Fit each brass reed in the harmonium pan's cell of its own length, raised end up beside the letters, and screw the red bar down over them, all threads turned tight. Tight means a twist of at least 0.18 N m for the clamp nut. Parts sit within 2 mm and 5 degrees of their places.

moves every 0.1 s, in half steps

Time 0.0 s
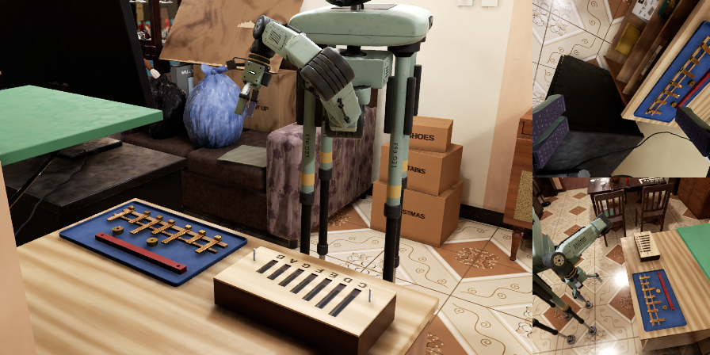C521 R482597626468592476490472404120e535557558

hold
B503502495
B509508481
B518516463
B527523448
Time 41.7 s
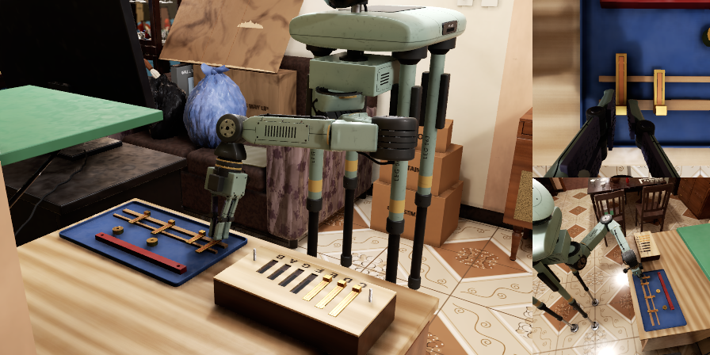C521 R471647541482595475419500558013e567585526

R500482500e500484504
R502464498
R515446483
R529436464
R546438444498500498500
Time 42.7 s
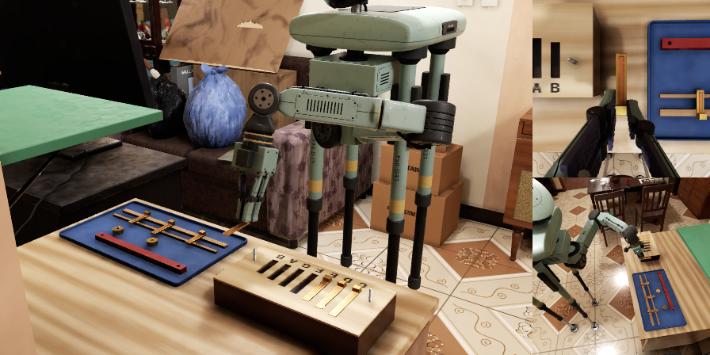C521 R491624518483595472419503559013e590580536

R571488414e552516526
R569496414496498498500e548518524
R571500414494498498500e544518525
R571500414494500498500e538516523
R571500414496500498500e532516520
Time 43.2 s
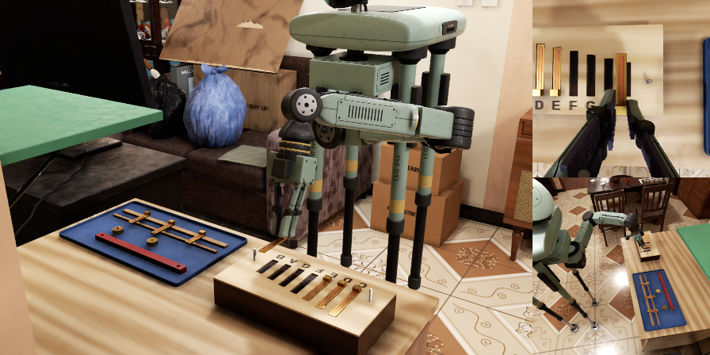C521 R510623495485594469419506558013e603584542

R568504418496500498500e523516514
R553520438496500498500e519520511
R537534457e515524507
R518538476
R507530491
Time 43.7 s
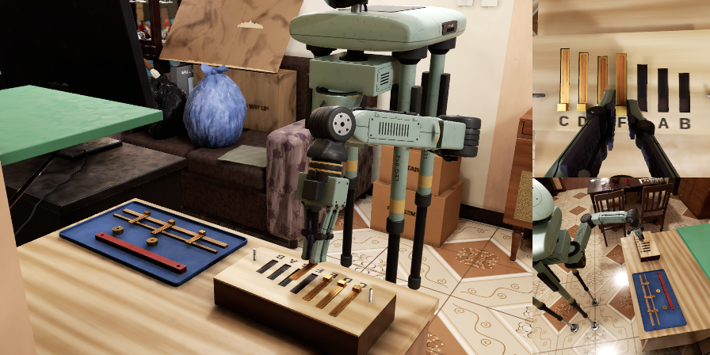C521 R523628480486593467419508558013e608590545

R500514500
hold
R498500500
hold
hold
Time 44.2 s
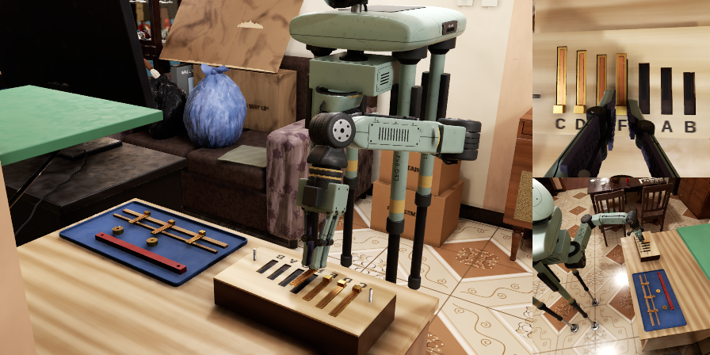C521 R523630480486593467419508558013e608591545

R500504502
R500508502
R500512500
R500512500
R500510502
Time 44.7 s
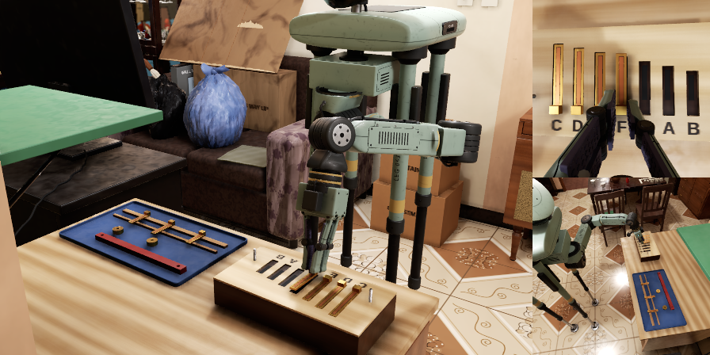C521 R523633480486593467419508558013e608593545

R500506504
R500504504
R500504502504500502500
R502504500510500505500
R502504498512500505500
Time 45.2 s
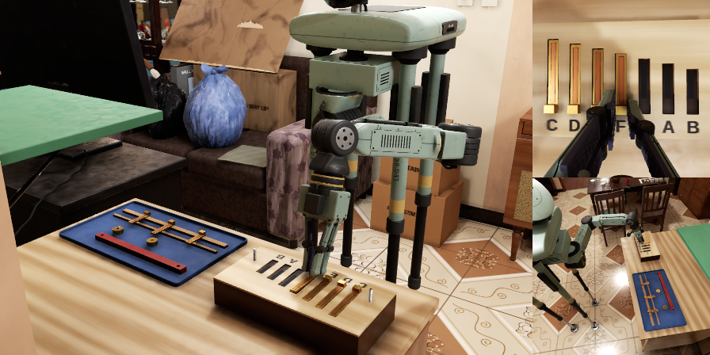C521 R523634480483594471419504558013e608594545

R502504498512500505500
hold
hold
R500500500500500500510
R500502500500500500506
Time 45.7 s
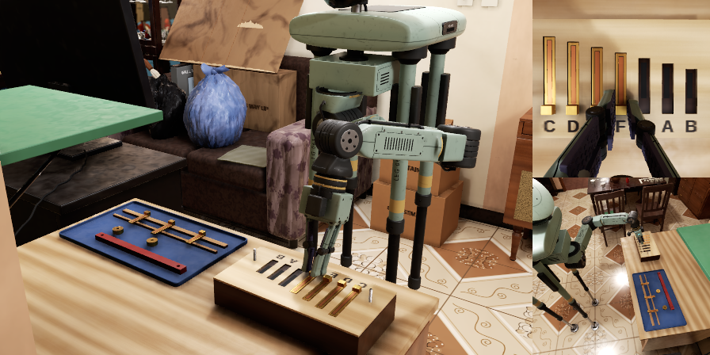C521 R523634480482595475419500559016e608595544

hold
hold
hold
R500492498e498486500
R500476500
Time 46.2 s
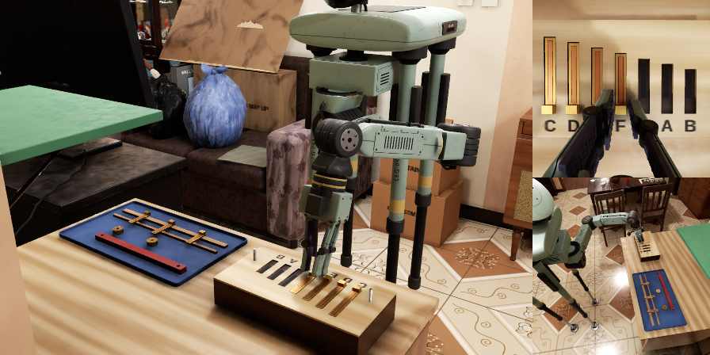C521 R523633480482595475419500558019e607594544

R493454507
R481440520500500500511
R461450541
R439476563e479472490
R424494574e473476484
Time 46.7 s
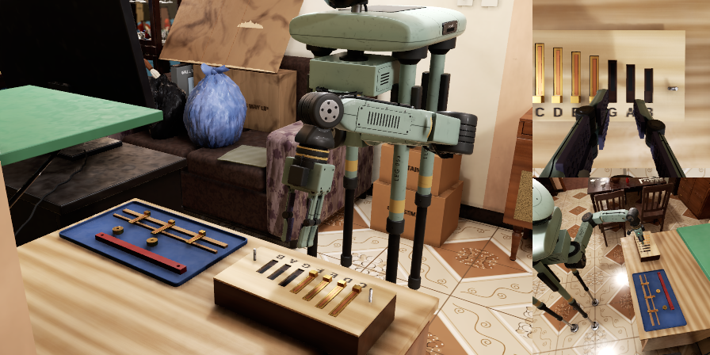C521 R513622490482595475419500558030e604587543

R422500576e466480481
R422500578e460482477
R422502580e458480477
R422502580e452478476
R424506578e444480474
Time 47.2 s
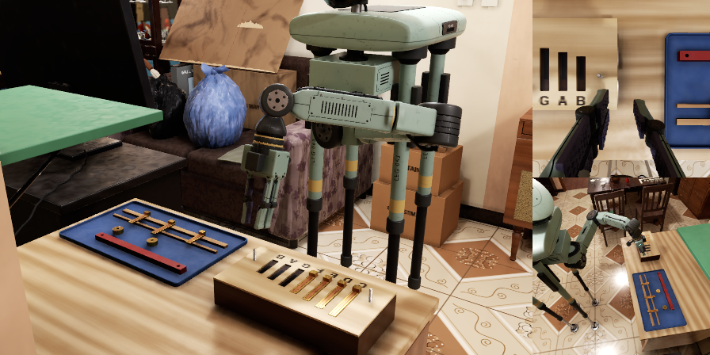C521 R492623511482595475419500558030e593581537

R422508576e436482473
R424510576500500502500e430480476
R424514576e426484476
R424516576e418484478
R424520578e410486481
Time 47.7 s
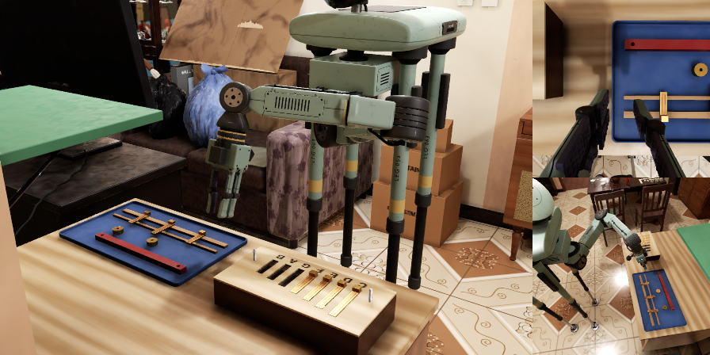C521 R472627532482595474419500558030e573576530

R426520576e409486485
R426520576e403488490
R424520576e397488496
R424520576
R424518576
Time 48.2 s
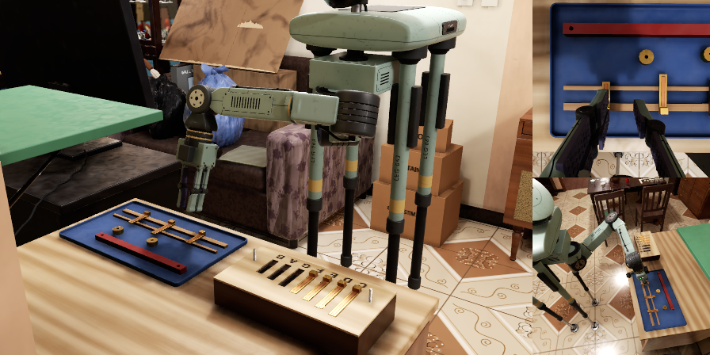C521 R451632552482595474419500558030e547573528

R431518572
R442520559e419498515
R459522541
R478522522
R493516509
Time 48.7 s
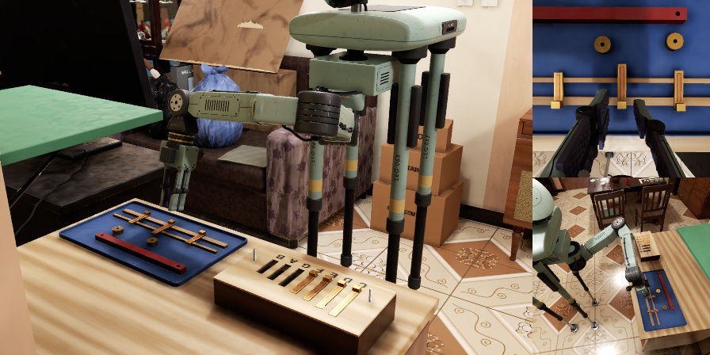C521 R440638564482595474419500558030e527573531

hold
hold
R500500500
hold
R500508500
R500518500
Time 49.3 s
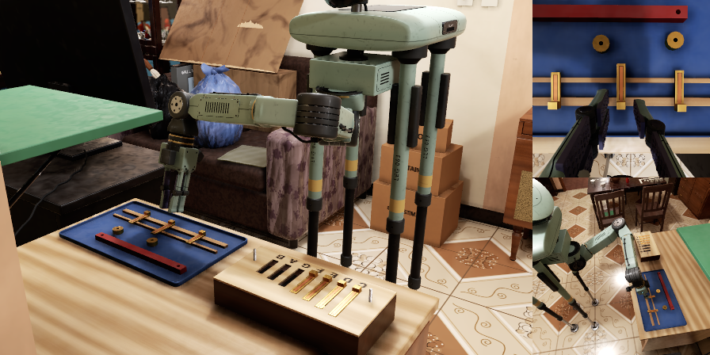C521 R440639564481595474419500558030e527574531

R500528500
R500536500498500500493
R500532500
R500522500
R500512500e500500500
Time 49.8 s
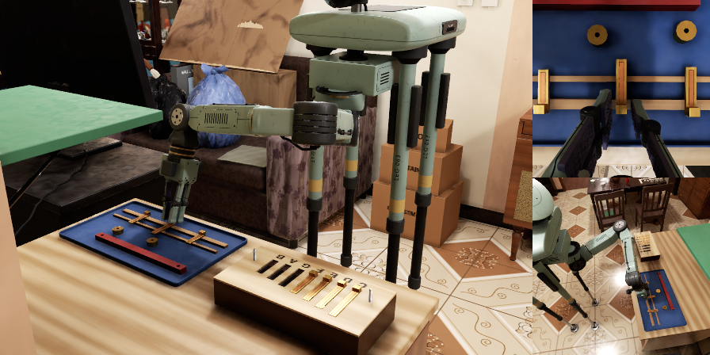C521 R440646564481595474419500558023e526578530

hold
hold
R500500500500500500477
hold
hold
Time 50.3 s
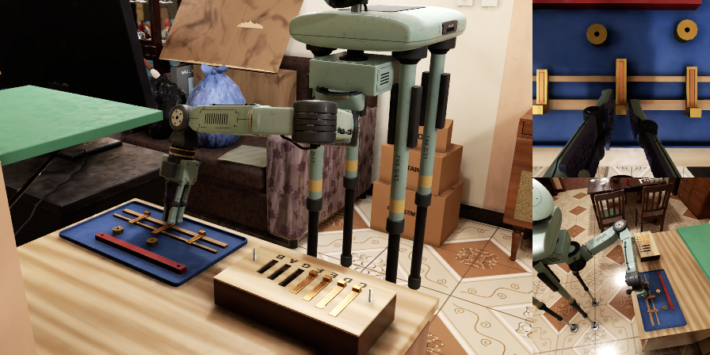C521 R440646564481595474419500558015e526577530

hold
hold
hold
hold
hold
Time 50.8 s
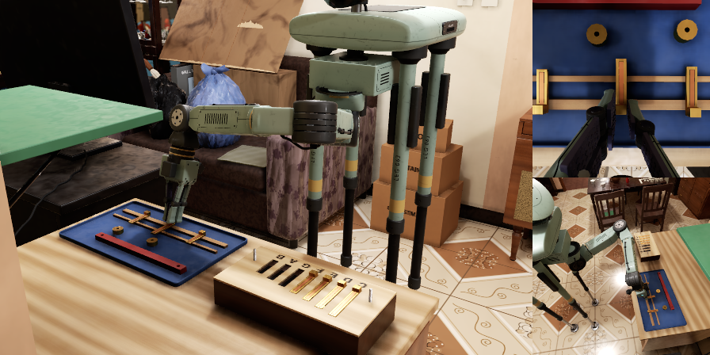C521 R440646564481595474419500558013e526577530

R500484500
R502468496
R515452483
R532448467
R550458448e576480492
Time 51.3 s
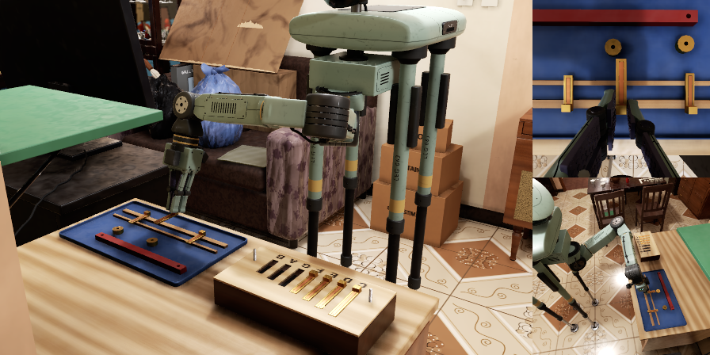C521 R444636559481595474419500558013e532574529

R565470433498500498500e592486491
R572476426e600494494
R574476424496500498500e600498498
R572478426e595500504
R572476424496500498500e593502509
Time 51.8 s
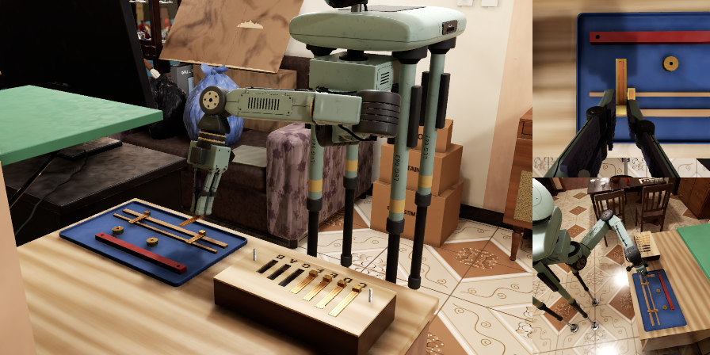C521 R463630539482594472419502559013e558573528

R572478424e589508513
R570478426496500496500e583508515
R572478424e580506520
R572480426496498498500e576510522
R574484424496498498500e574512524
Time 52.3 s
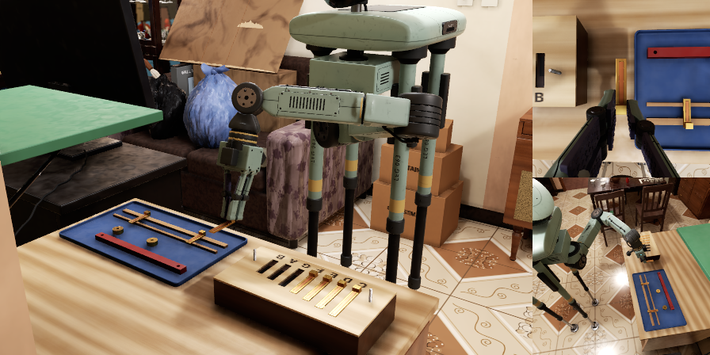C521 R483624520483594469419505558013e581575533

R572488424e568512527
R574490422496500498500
R572494424
R574496424496500498500e552518526
R572500426e544514525
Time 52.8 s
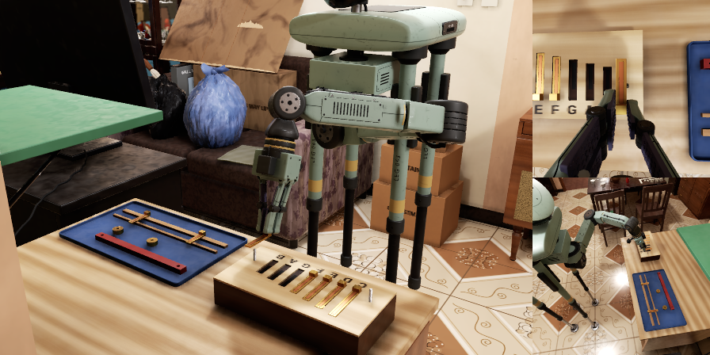C521 R503622499484593467419507558013e598580540

R571502428496500498500e538514523
R567506430e532516520
R554520444
R535536465498500498500
R517536483
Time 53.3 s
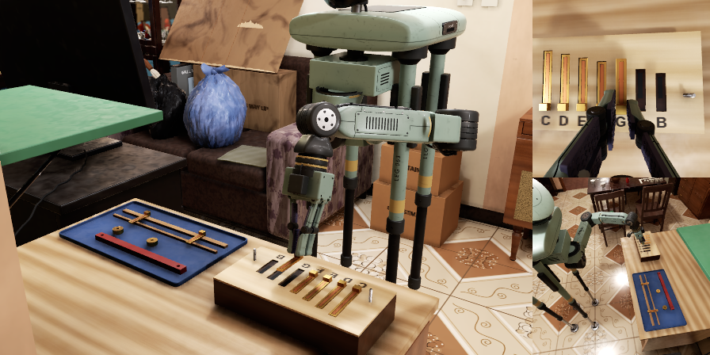C521 R516628485485593465419509559013e606586544

R504526494
R500514500
hold
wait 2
R500502500
R500506502
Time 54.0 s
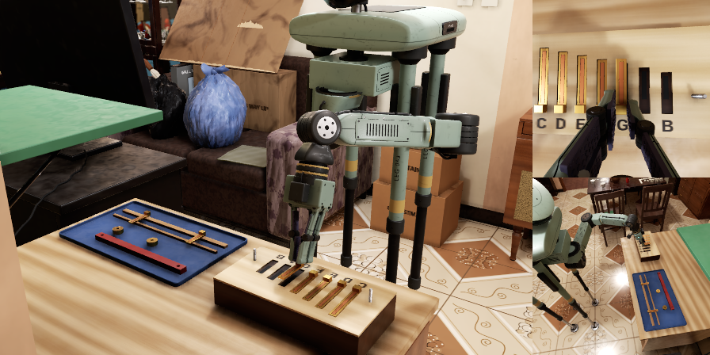C521 R516631484485592465419509558013e606588544

R500510502
R500512502
R500512500
R500508502
R500504504
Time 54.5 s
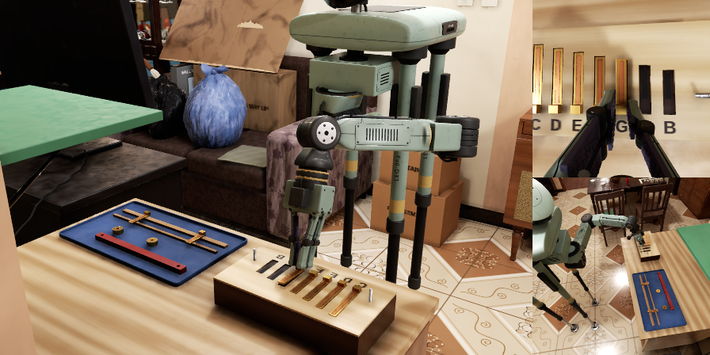C521 R516633485485592465419509558013e607589544

R500502504502500502500
R500504500508500505500
R502504498512500505500
R502504498514500505500
hold
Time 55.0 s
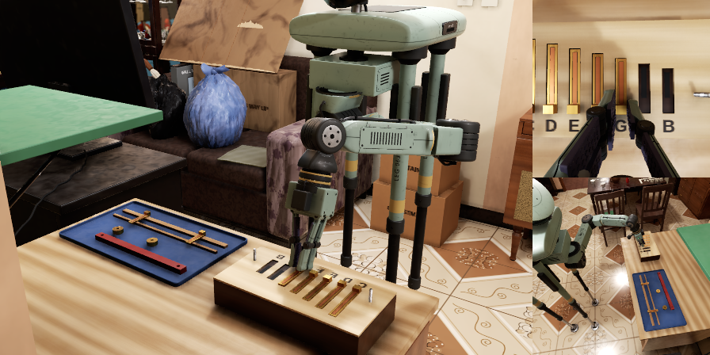C521 R517634485482594472419502559013e607592544

R500502500504500502500
hold
hold
R500502500500500500510
R500502500500500500506
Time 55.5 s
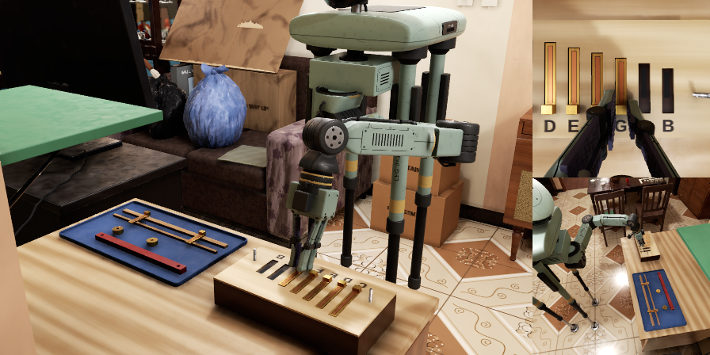C521 R517634485481595473419500559013e606592544

hold
hold
R502496498e500490502
R502482498
R496462504
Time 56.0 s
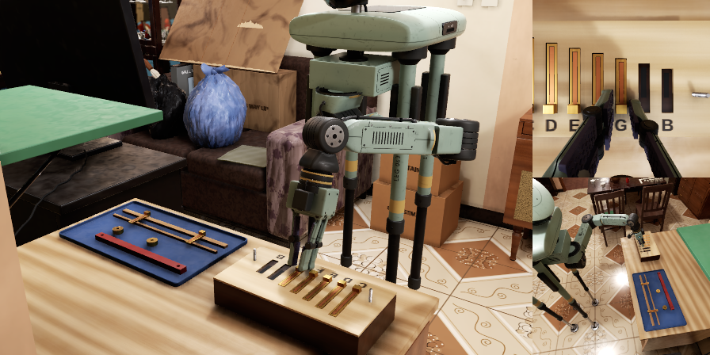C521 R517633485481595474419500559019e606590544

R483446517
R465442533500500500511
R442466555e471466486
R426488572e467470483
R422500576e460476479
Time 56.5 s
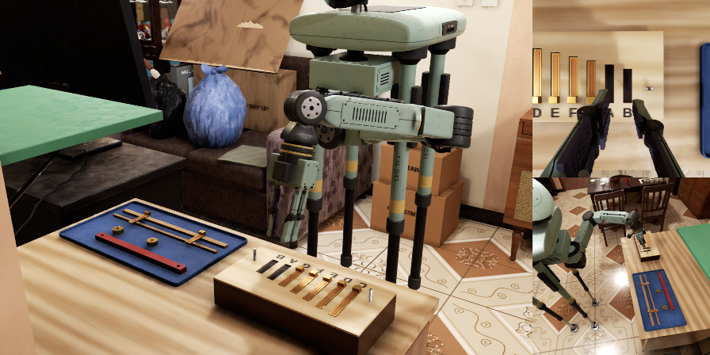C521 R505622496481595473419501559030e600583541

R420500579e454478476
R420502579e446478474
R422504578e440478475
R420508579e434480473
R422508576500500502500e428480476
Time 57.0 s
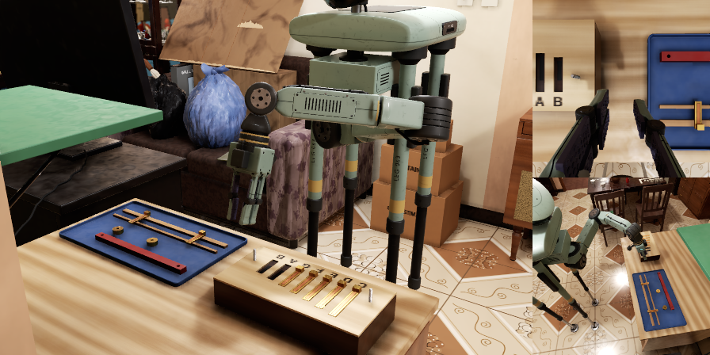C521 R484623517482595473419501558030e585577534

R420512579e420480476
R422514576e416482481
R422514576e408482483
R422514576e402496484
R420514579e392520481
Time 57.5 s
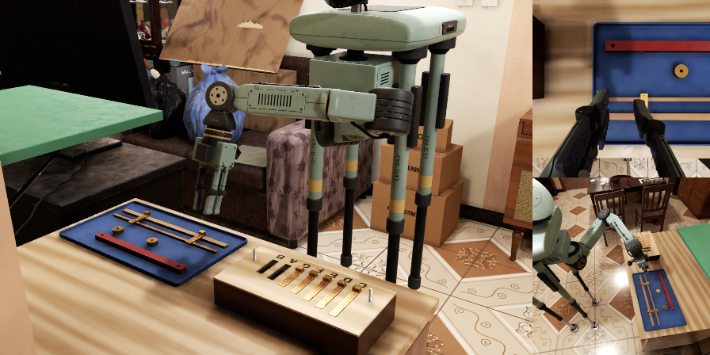C521 R463627537481594473419501558030e561572529

R420516579e389522487
R422516576e394504500
R422514578e393494511
R422514578500500502500e393494519
R420516579e394498525
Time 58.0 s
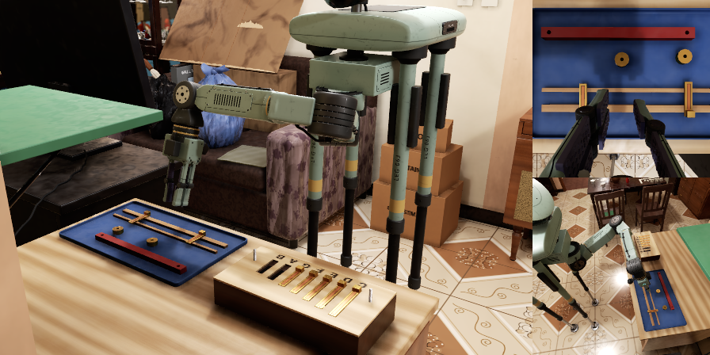C521 R442631558481594473419501558030e532573530

R420516579e394502533
R424514574e401506536
R431514568e413506537
R450518550e438506529
R468520531
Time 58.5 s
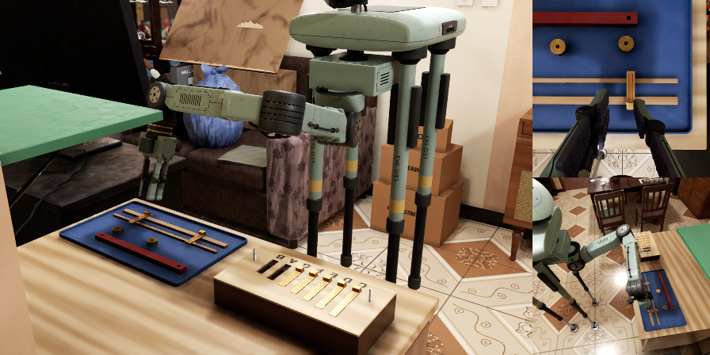C521 R423635576481594473419500558030e507574539

R485520513
hold
hold
hold
R500510500
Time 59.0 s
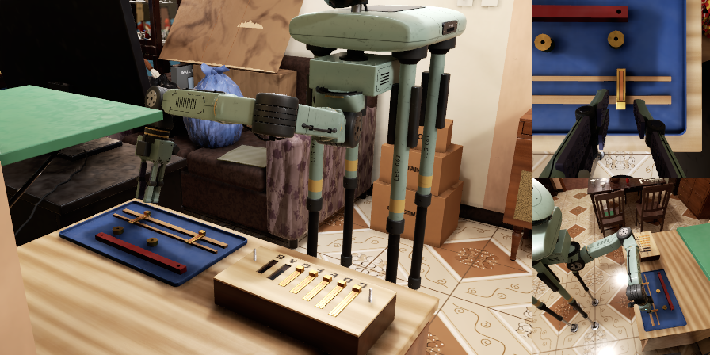C521 R421638578480594473419500558030e505576540

R500522498
R500534498
R500534500500500500493
R500530500
R498518500
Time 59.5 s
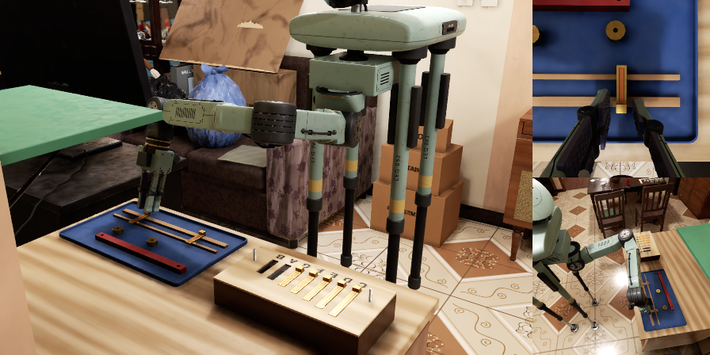C521 R421645578481594473419500558024e504580539

R498508500
hold
hold
R502500500500500500477
hold
R500500500
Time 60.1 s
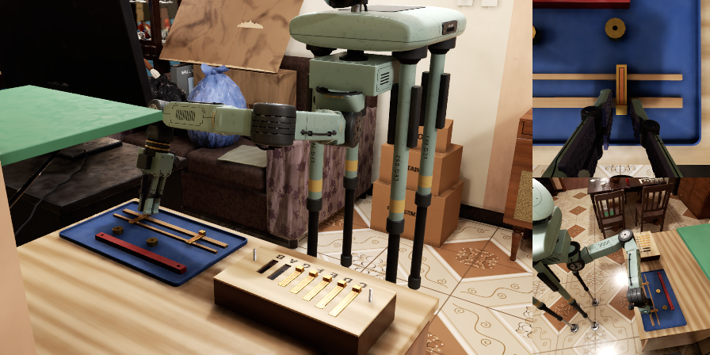C521 R421646578480594473419500558019e504581539

hold
hold
hold
hold
hold
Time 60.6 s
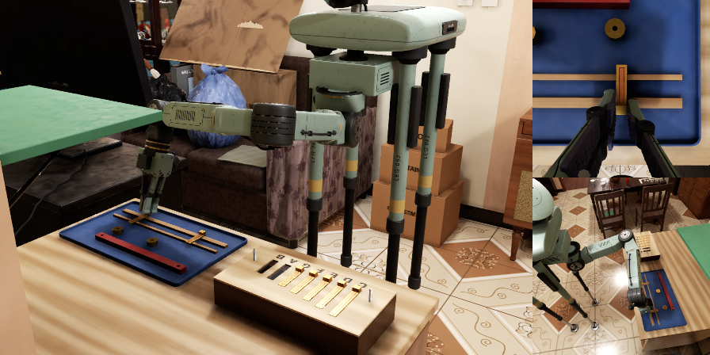C521 R421646578480594473419500558013e504581539

R500484500e502484504
R504468498
R517452483
R535450465
R556460443
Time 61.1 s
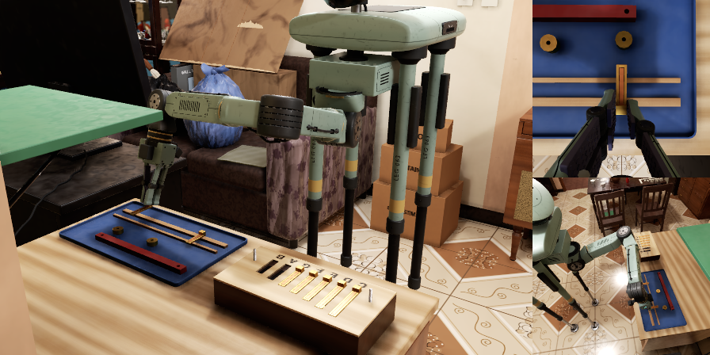C521 R425638574480594473419500558013e509576537

R571474428498500498500e588482467
R576482422496500498500e598486468
R574482426e594490476
R576484424498498496500e599492480
R576482422498498496500
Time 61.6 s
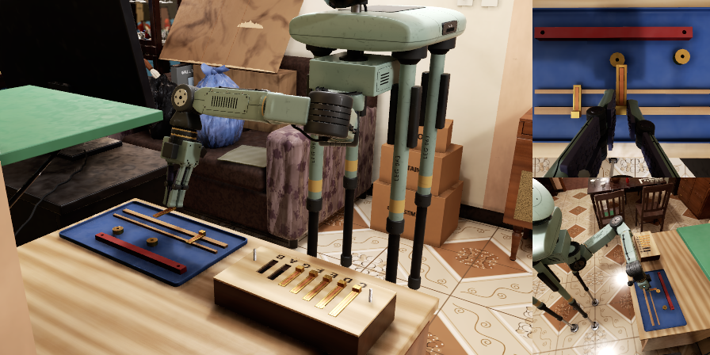C521 R444632555481594471419501558013e535573529

R574482426496500498500
R576482424496500498500
R576482424e600502502
R576482424498500498500e597502508
R574482424496500498500e591504513
